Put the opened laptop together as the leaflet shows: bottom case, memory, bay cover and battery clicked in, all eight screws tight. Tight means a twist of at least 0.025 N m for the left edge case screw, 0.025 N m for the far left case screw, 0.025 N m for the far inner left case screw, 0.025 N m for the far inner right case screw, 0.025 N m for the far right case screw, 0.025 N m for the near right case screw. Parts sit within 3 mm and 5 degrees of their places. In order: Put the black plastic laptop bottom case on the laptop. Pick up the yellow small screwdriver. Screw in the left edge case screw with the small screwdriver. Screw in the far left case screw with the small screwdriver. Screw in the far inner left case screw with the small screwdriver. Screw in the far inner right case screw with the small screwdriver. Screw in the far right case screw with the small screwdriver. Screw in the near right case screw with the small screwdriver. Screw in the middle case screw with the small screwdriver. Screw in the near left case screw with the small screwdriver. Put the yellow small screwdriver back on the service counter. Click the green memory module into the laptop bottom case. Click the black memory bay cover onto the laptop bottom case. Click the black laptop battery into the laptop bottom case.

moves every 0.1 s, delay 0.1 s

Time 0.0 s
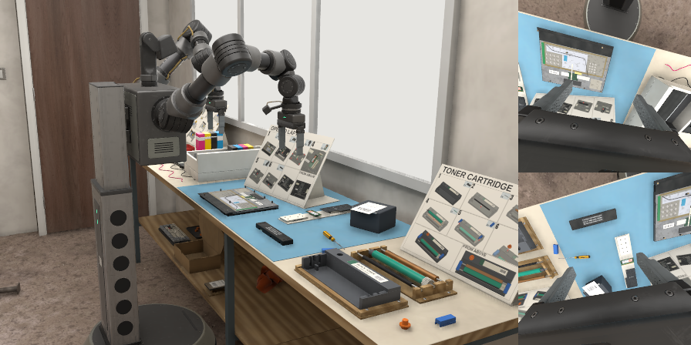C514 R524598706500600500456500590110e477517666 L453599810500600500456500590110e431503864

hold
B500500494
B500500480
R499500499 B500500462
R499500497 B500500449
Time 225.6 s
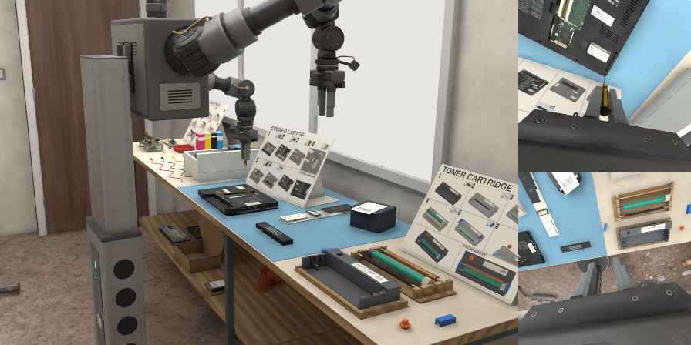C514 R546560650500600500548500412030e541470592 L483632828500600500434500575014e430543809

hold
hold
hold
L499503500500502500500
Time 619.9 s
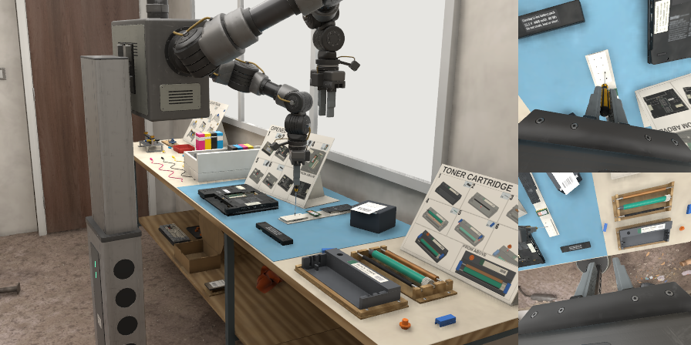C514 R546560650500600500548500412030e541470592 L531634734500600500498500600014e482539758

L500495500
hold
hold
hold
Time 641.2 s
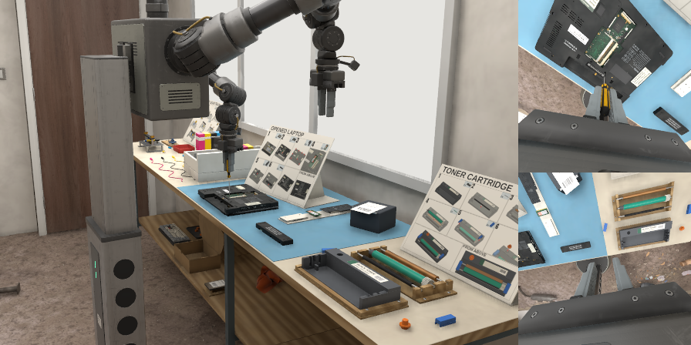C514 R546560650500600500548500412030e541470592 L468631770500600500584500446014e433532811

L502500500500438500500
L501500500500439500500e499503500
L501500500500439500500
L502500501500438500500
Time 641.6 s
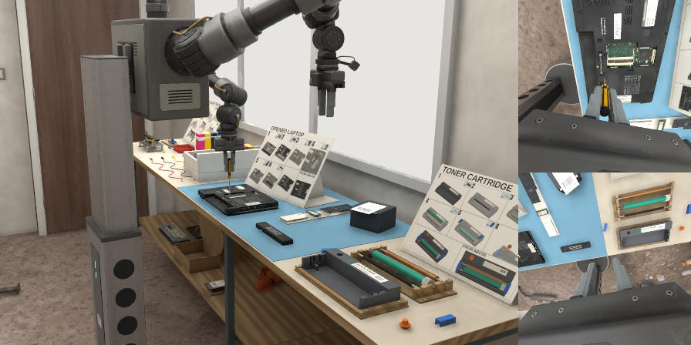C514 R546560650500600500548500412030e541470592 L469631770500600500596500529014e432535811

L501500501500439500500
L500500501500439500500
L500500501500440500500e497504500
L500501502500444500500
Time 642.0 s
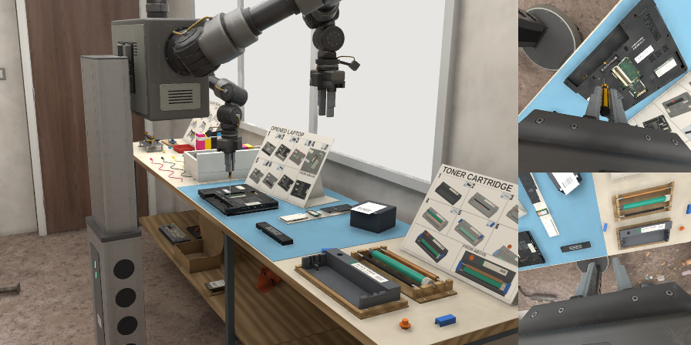C514 R546560650500600500548500412030e541470592 L469631771500600500540500592014e431538811

L500503501500463500500
L500504500500489500500
L500503499500521500500
L500503499500546500500
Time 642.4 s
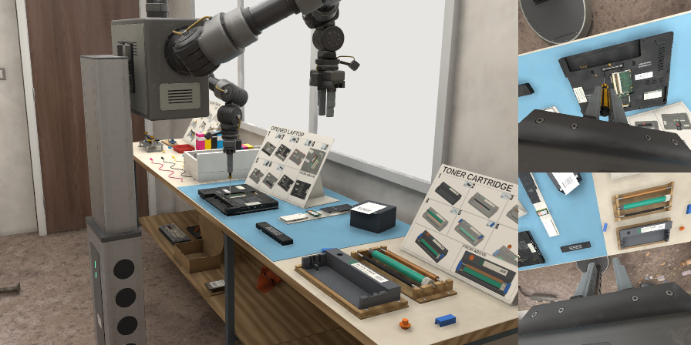C514 R546560650500600500548500412030e541470592 L469632771500600500502500600014e430539810

L499503498500559500500e504495500
L499503499499562500500
L499503499499563500500
L498503498500563500500
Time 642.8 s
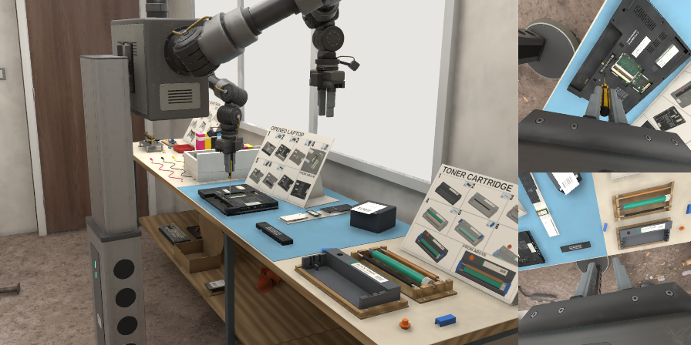C514 R546560650500600500548500412030e541470592 L469632771500600500572500569014e432537810

L498503499500563500500e504494500
L498503499500562500500
L498503499500562501500
L498503499500562501500
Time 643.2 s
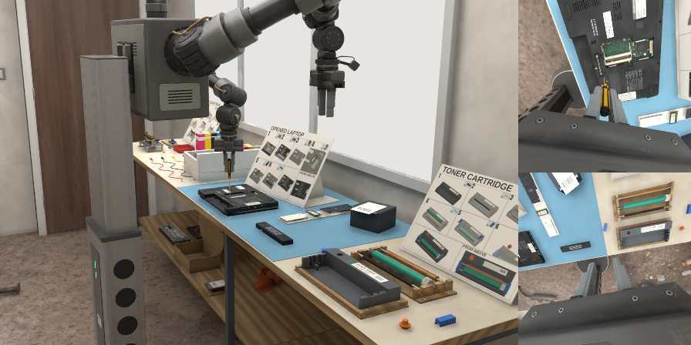C514 R546560650500600500548500412030e541470592 L469632770501600501600499490014e433535811

L498503501499562501500e503493500
L498502501499563501500
L499503501499563501500
L498503501500562500500
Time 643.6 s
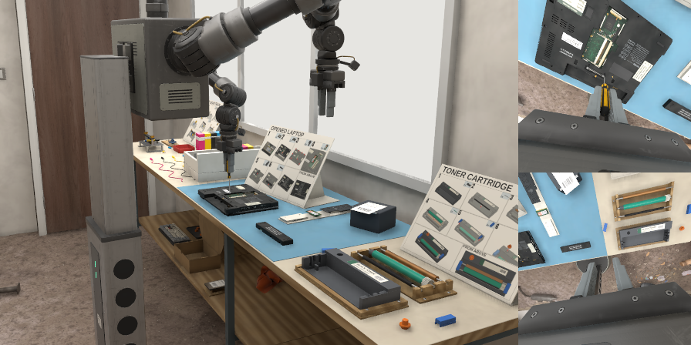C514 R546560650500600500548500412030e541470592 L468632771500600500558500419014e434532811

L498503501500563500500
L499503501500562501500e504492501
L499503501500563501500
L500503501500563501500
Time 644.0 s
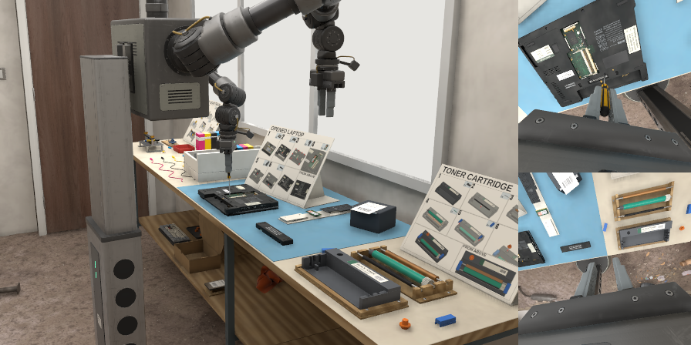C514 R546560650500600500548500412030e541470592 L468632771500600501477501403014e435530811

L500503501500562501500
L500503501500563501500e507493498
L499503501500563500500
L501503501500558501500
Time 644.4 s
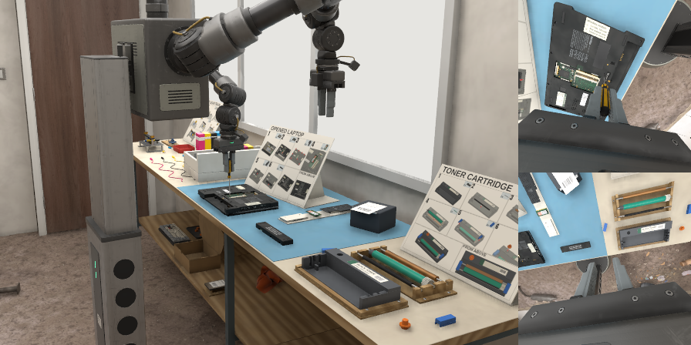C514 R546560650500600500548500412030e541470592 L468632771500600501411501454014e437527810

L501503501500539501500
hold
hold
hold
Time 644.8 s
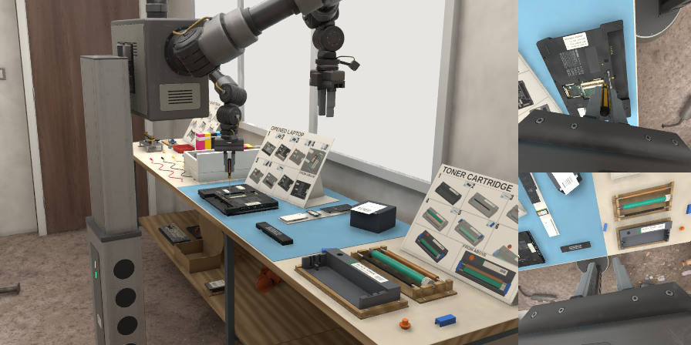C514 R546560650500600500548500412030e541470592 L469632772500600500400500496014e439525810

L499500500500501500500
L499498500500497500500
L499498500500477500500
L499498500500455500500e496502502
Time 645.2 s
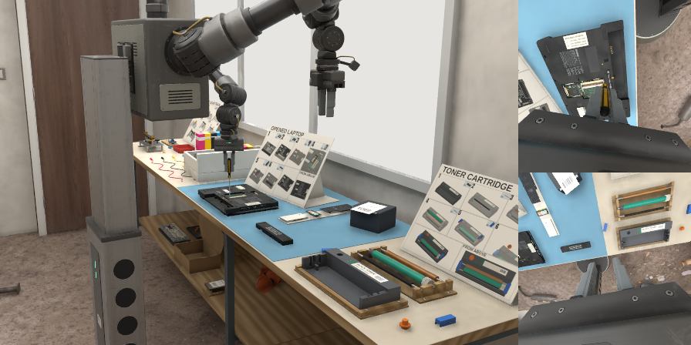C514 R546560650500600500548500412030e541470592 L469631772500600500400500491014e438525810

L498499499500443500500
L499499499500440500500
L499500499500439500500
L499501499500440500500e496506501
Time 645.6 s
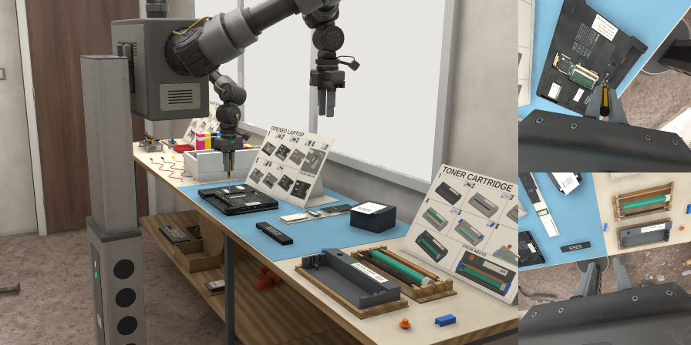C514 R546560650500600500548500412030e541470592 L468631771500600500436500423014e436527811

L500500499500440500500
L499500498500440499500
L500500499500439500500e498504500
L500500499500439500500
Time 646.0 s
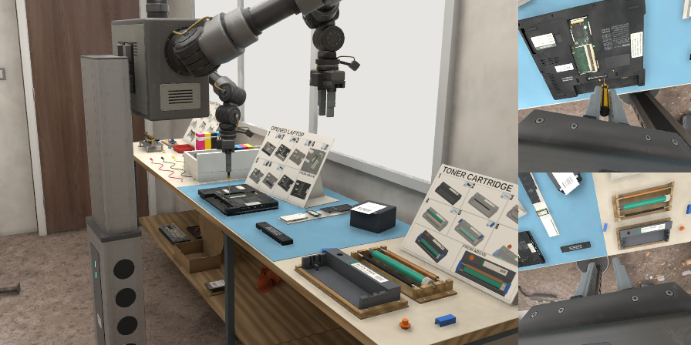C514 R546560650500600500548500412030e541470592 L468631771500600500516500401014e434530811

L501500498500439500500
L500500498500439500500
L501500499500440500500
L502500499500439500500e500504499
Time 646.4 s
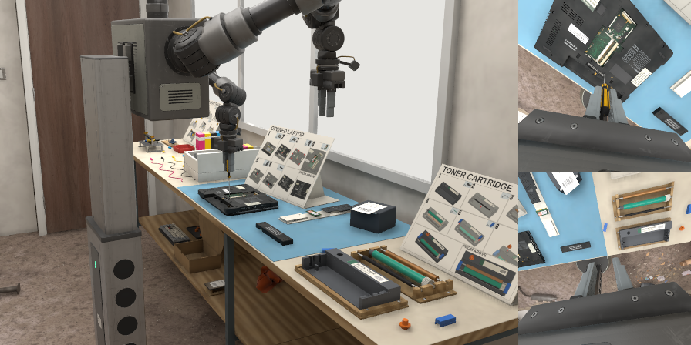C514 R546560650500600500548500412030e541470592 L468631770500600500585500447014e433532811

L501500500500438500500
L502499500500440500500
L501500500500440500500
L501501501500440500500
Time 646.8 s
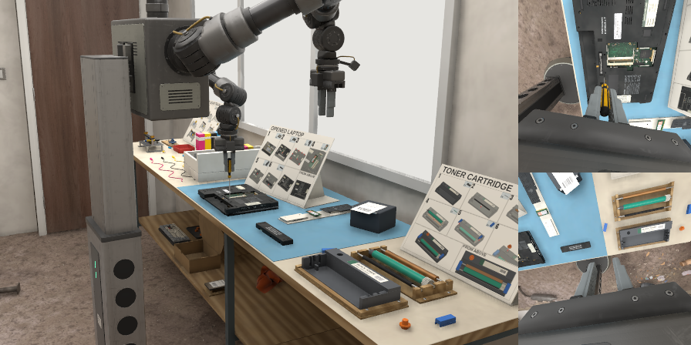C514 R546560650500600500548500412030e541470592 L469631770500600500596500530014e432534811

L501501501500439500500e499503500
L500500501500439500500
L501500501500439500500
L500501502499443500500
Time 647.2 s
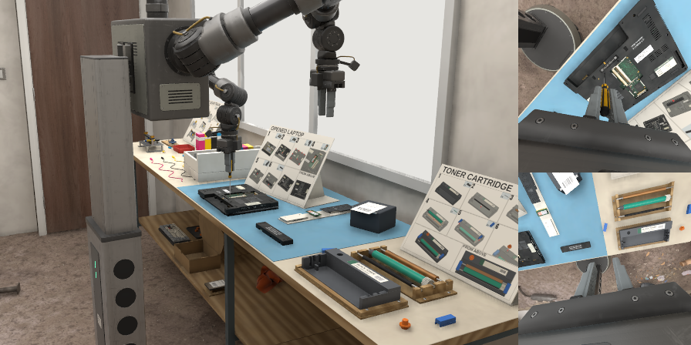C514 R546560650500600500548500412030e541470592 L469631771500600501541499591014e432536811

L500502501500462500500
L499503500500489500500
L500503499500521500500
L499503499500546500500e504494500
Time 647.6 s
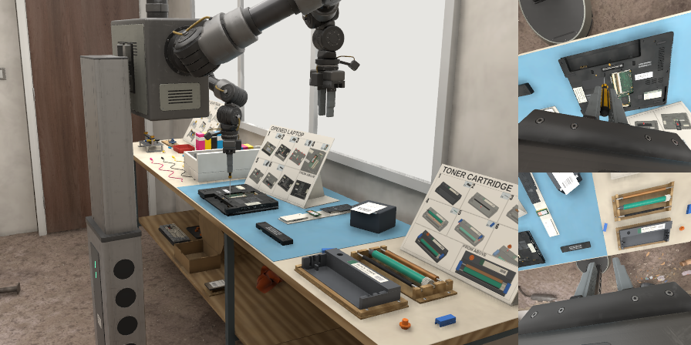C514 R546560650500600500548500412030e541470592 L469632771500600500502500600014e431539810

L500503498500559501500
L500503498500561501500
L499503498500563501500
L498503499499562500500
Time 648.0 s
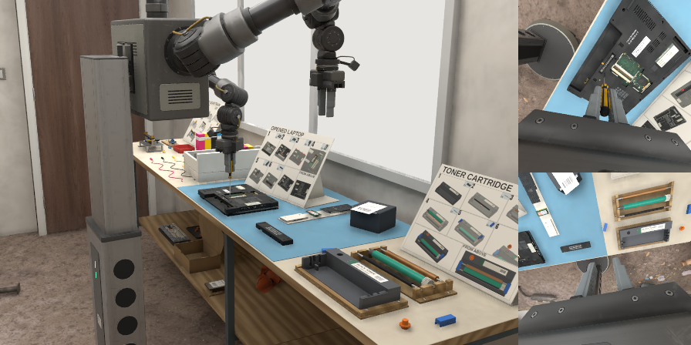C514 R546560650500600500548500412030e541470592 L469632771500600501572500569014e433536810

L498503499499563500500e501495501
L498503500499562500500
L497503499500563500500
L498503499500562501500
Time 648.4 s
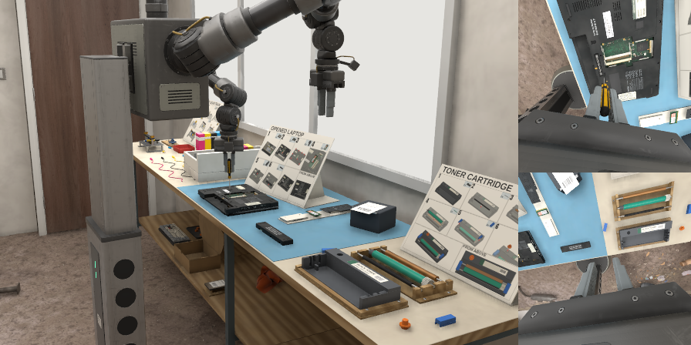C514 R546560650500600500548500412030e541470592 L469632770500600500600500491014e433534811

L498503500500563501500e505494499
L498503501499563501500
L499503501499562501500
L499503501500563501500e504494500
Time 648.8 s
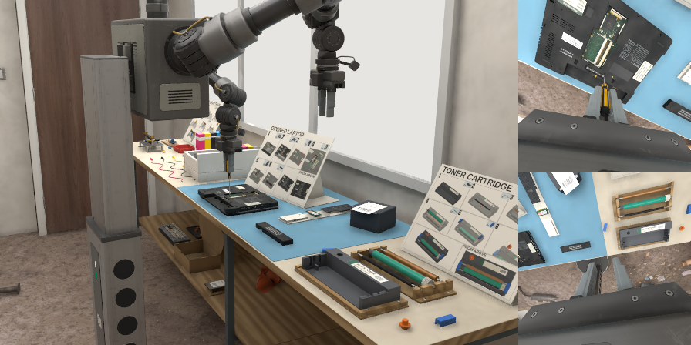C514 R546560650500600500548500412030e541470592 L468632771500600501558500419014e434532811

L498503501500563500500
L498503502499562500500
L499503501500562501500e504493500
L500503501500562501500
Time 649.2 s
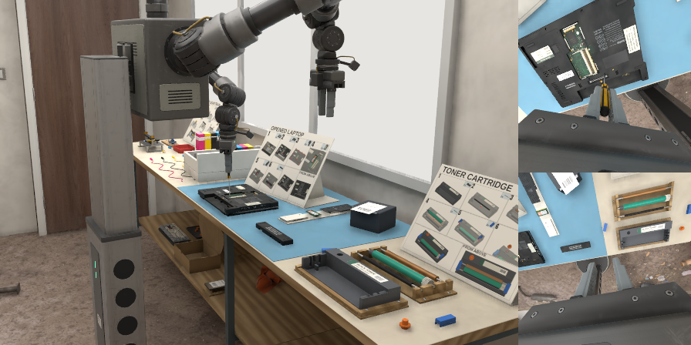C514 R546560650500600500548500412030e541470592 L468632771501600500476500403014e435529811

L500503501500562501500
L500503501500562501500
L501503501500562501500e506493499
L501503501500559501500
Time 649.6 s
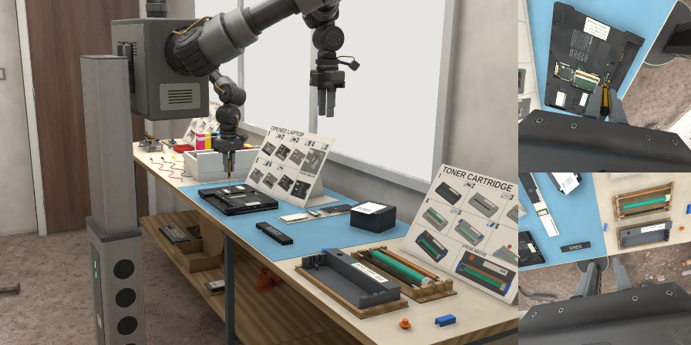C514 R546560650500600500548500412030e541470592 L468632771500600501411501454014e437527810

L500503501500538500500
L499503500500517500500
hold
hold
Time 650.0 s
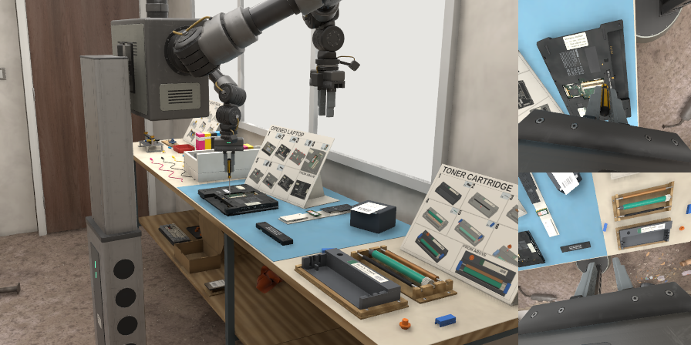C514 R546560650500600500548500412030e541470593 L469632772500600501400500497014e439525810

hold
L500500500
L499498500500497500500
L499498500500477500500
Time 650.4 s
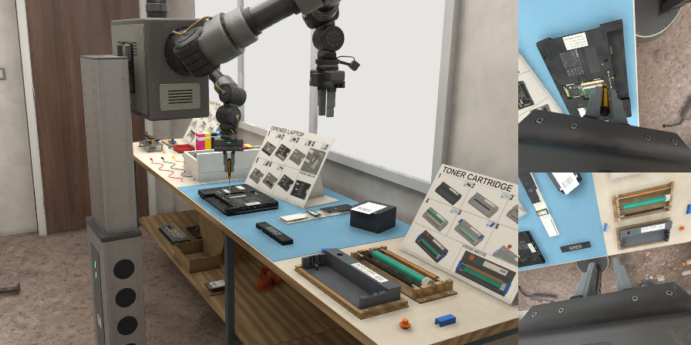C514 R546560650500600500548500412030e541470592 L469632772500600501400500497014e439525810

L499498501499455500500e497503500
L498499500499442500500
L499499499500439500500
L499500498500438500500
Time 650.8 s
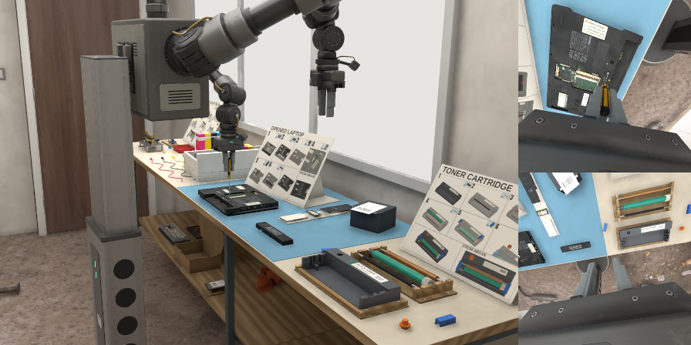C514 R546560650500600500548500412030e541470592 L468631772500600500420500439014e437525811

L499500499500439500500e498504500
L499501498500439500500
L500500499500439500500
L500500499500438500500
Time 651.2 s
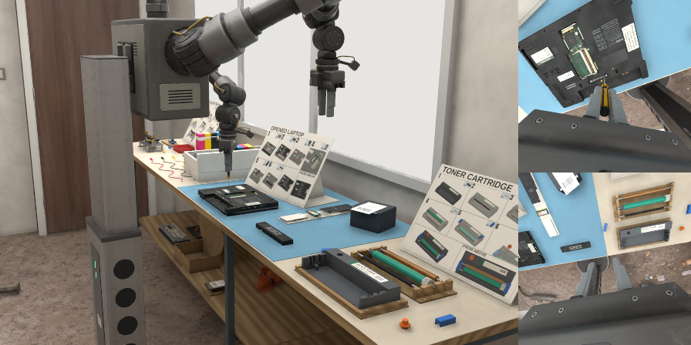C514 R546560650500600500548500412030e541470592 L468631771500600500494500400014e436528811

L500500499500439500500
L500500499500439500500e499505499
L501500498500439500500
L502500498500439500500
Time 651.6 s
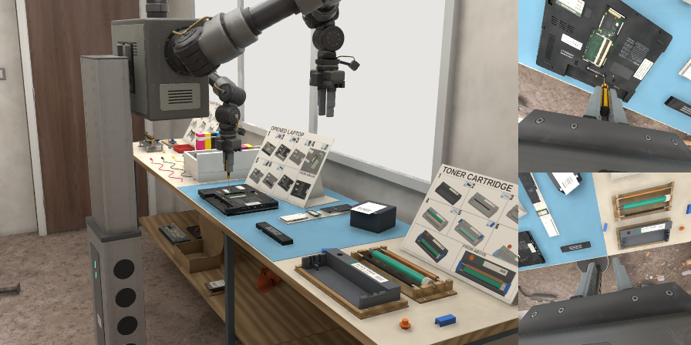C514 R546560650500600500548500412030e541470592 L468631771500600500572500430014e434531811

L501500499500439500500
L501500500500439500500e499505499
L501500500500439500500
L503500500500439500500
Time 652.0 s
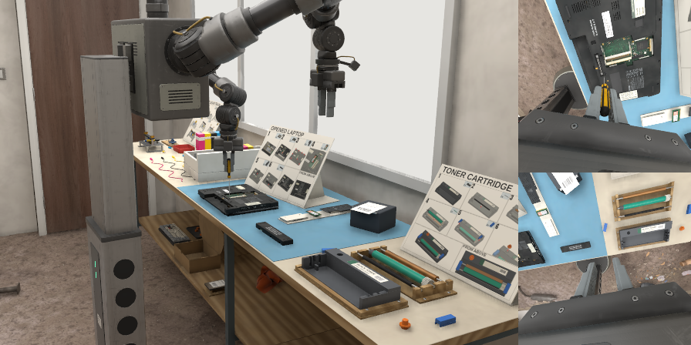C514 R546560650500600500548500412030e541470592 L469631770500600500600500508014e433533811

L502500500500438500500
L501500501500439500500e498504500
L501500501500440500500
L500501501500439500500
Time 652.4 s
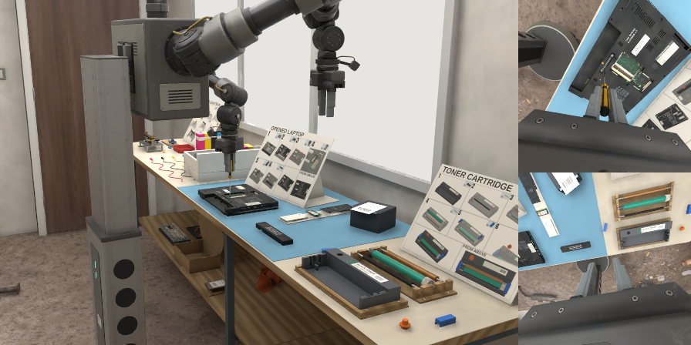C514 R546560650500600500548500412030e541470592 L469631771500600500559500581014e432536811

L500501501500443500500
L500502501500462500500
L500503500500489500500
L499503499500521500500e501497501
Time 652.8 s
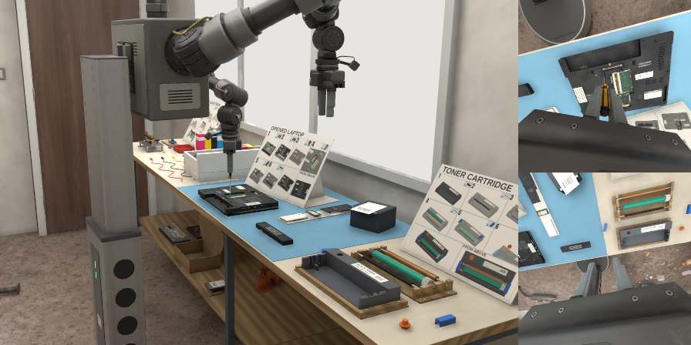C514 R546560650500600500548500412030e541470592 L470632771500600501498499600014e431538810

L499503499500546500500
L499503500499559500500
L500503499499562501500
L498503499500563500500e505494499
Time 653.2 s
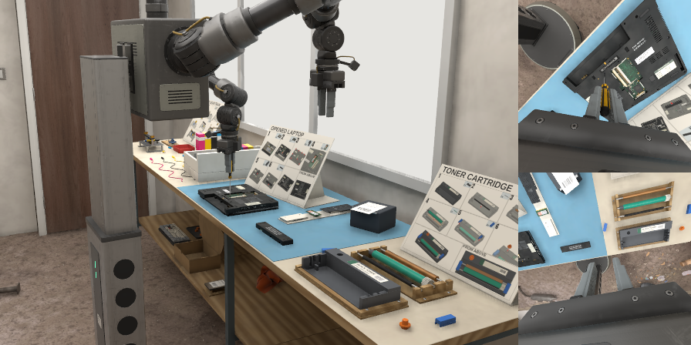C514 R546560650500600500548500412030e541470592 L469632771500600500556500583014e432537811

L498503499500563500500
L498503499500562500500
L499503499500562501500
L498503499500562500500e504493500
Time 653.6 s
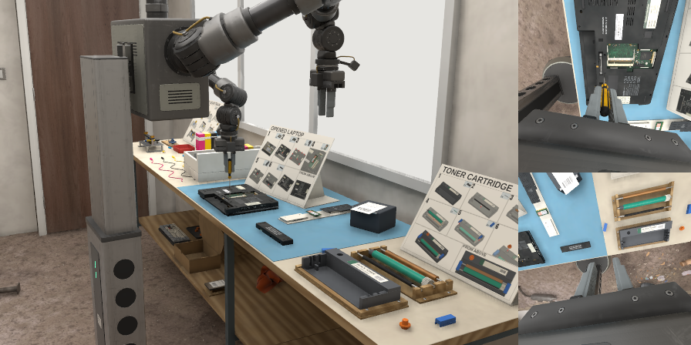C514 R546560650500600500548500412030e541470592 L469632770500600501599500512014e433534811

L498503501499562500500
L498503501499562500500
L499503500500563501500
L498503501500563500500
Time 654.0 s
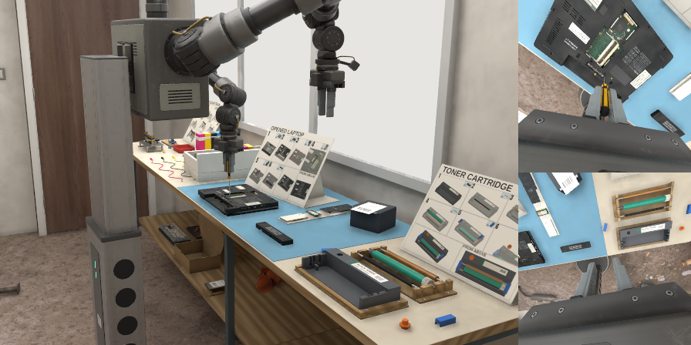C514 R546560650500600500548500412030e541470592 L468632771500600500574500433014e434532811

L498503501500562500500e503493500
L498503501500562500500
L500503501500563501500
L500503501500563501500
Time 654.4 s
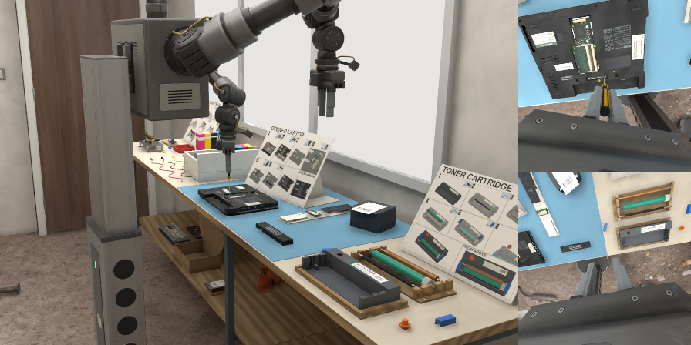C514 R546560650500600500548500412030e541470592 L468632771501600501498501400014e436529811

L500503501500563501500
L499503501500562500500e505492499
L501503502499562501500
L501503501500562501500e502498500
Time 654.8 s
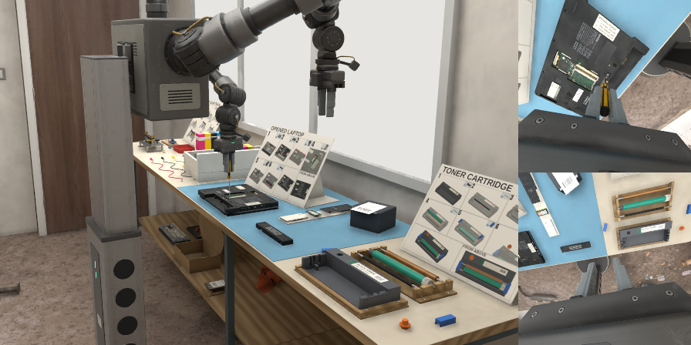C514 R546560650500600500548500412030e541470592 L468632771501600501423501436014e438526810

L501503501500559501500
L500503500500539500500e497505501
hold
hold
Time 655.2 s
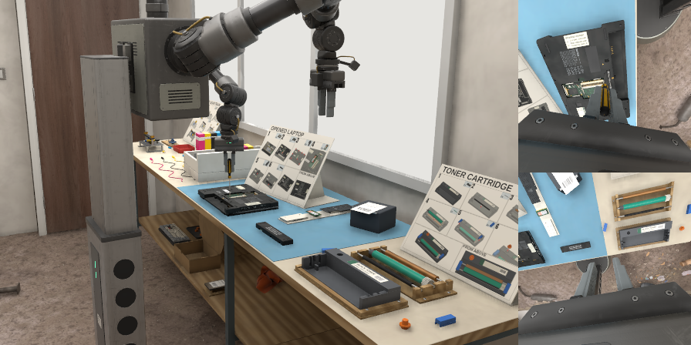C514 R546560650500600500548500412030e541470592 L469632772500600501400500496014e438525810

hold
L499500500
L499498500500497500500
L499498501499478500500
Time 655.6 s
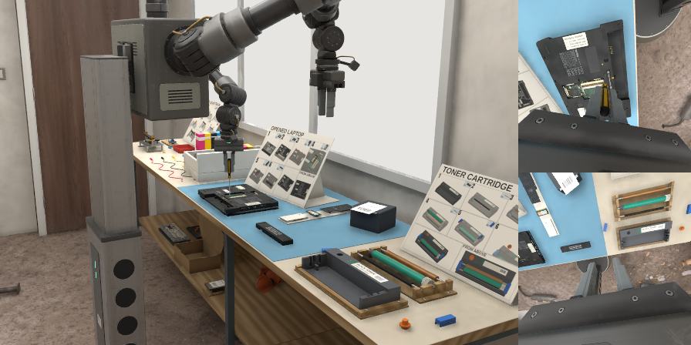C514 R546560650500600500548500412030e541470592 L469632772500600501400500496014e438526810

L499498500500455500500
L498499499500442500500
L498500498500440500500e497504501
L500500499500439500500
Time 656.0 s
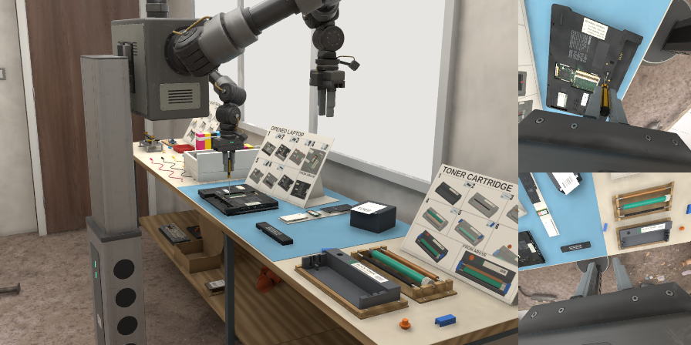C514 R546560650500600500548500412030e541470592 L468631771500600500421500439014e436528811

L500500499500439500500
L500500499500439500500
L499500499500439500500
L500500499500439500500e498505500
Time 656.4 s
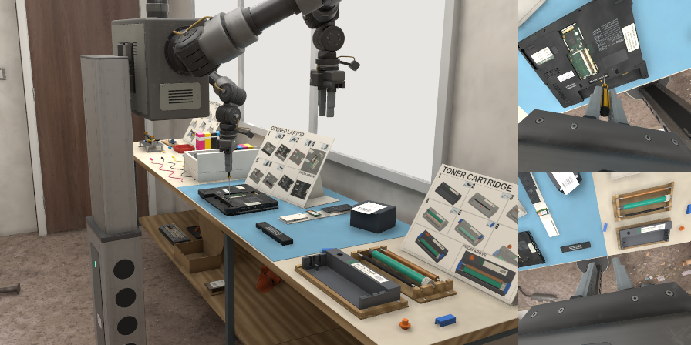C514 R546560650500600500548500412030e541470592 L468631771500600500494500400014e434530811

L500500498500440500500
L501500498500440500500
L501500498500438500500
L501500499500439500500e500504499
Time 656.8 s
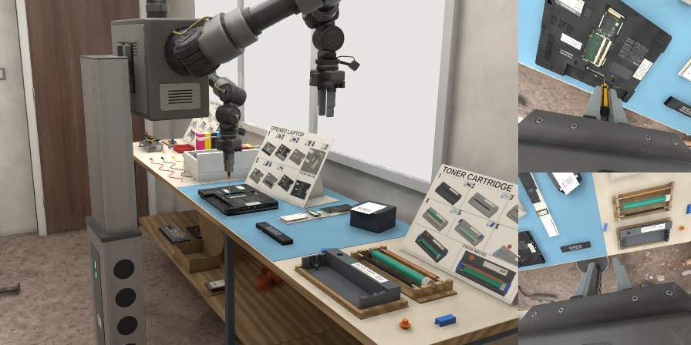C514 R546560650500600500548500412030e541470592 L468631770500600500571500430014e433533811

L501500500500438500500
L501500500500440500500
L501500500500439500500
L501500500500439500500
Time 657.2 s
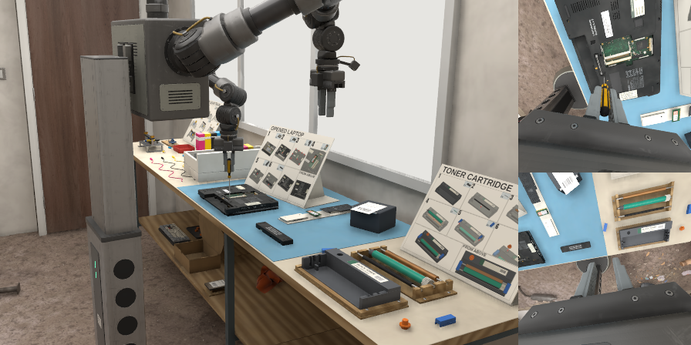C514 R546560650500600500548500412030e541470592 L469631770500600500600500508014e432535811

L501500501500439500500e499504499
L501500501500439500500
L502500501500438500500
L501501501500439500500
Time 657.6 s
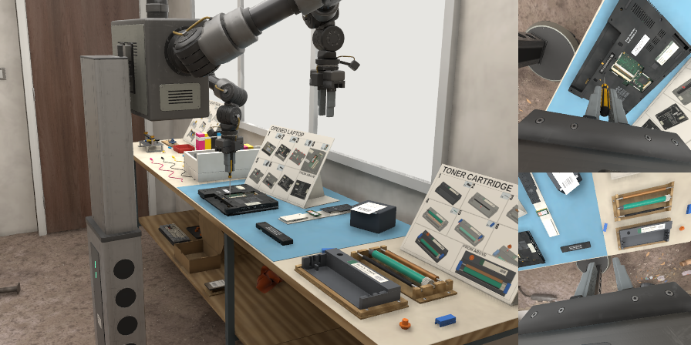C514 R546560650500600500548500412030e541470592 L469631771500600500559500581014e431537811

L500501501500443500500e497504500
L499502500500462500500
L500503500500488500500
L500503499500521500500
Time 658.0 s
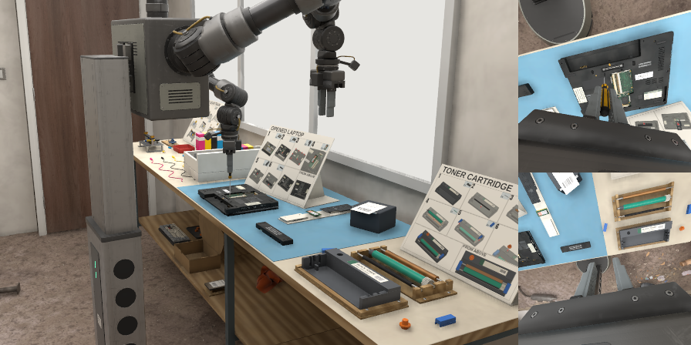C514 R546560650500600500548500412030e541470592 L469632771500600501498499600014e430539810

L500503499500546500500
L499503500499559500500
L499503500499562500500e502494501
L499503498500562500500
